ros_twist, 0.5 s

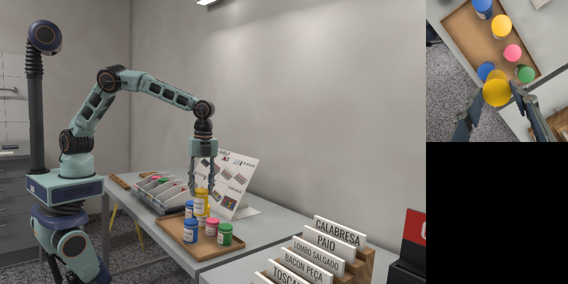R 234 -547 1069, 0 -1 -100, 86 -51 1, 51. Base. Camera -477 -1231 1382, 74 66 -14, 67 -74 5

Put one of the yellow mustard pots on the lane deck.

twist: {linear: {x: 0.100, y: 0.208, z: 0.009}, angular: {x: 0.00, y: 0.00, z: -0.29}}
gripper: {position: 0.049}
cmd_vel: {linear: {x: 0.000, y: 0.000}, angular: {z: 0.000}}
